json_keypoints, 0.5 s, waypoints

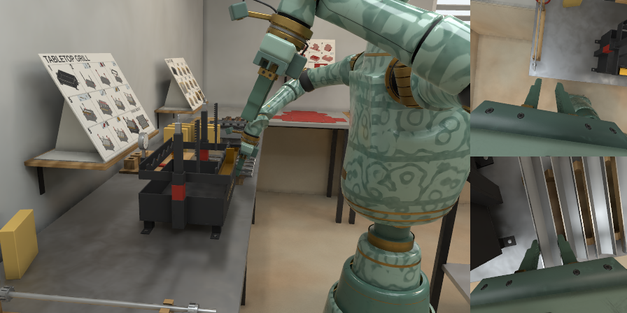R 479 -323 46, 31 0 -95, -1 -100 0, 36. L 398 431 388, 39 2 -92, -10 -99 -7, 28. Base. Camera 365 1053 484, 9 -96 -27, -99 -10 3
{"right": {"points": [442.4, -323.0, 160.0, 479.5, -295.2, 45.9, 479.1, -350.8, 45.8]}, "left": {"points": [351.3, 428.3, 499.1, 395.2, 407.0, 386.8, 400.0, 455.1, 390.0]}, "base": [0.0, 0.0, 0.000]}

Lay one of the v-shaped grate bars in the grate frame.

{"right": {"points": [387.9, -325.0, 344.3, 425.2, -314.8, 230.2, 425.0, -335.2, 230.2]}, "left": {"points": [350.7, 428.8, 499.1, 394.7, 407.5, 386.8, 399.5, 455.6, 390.0]}}
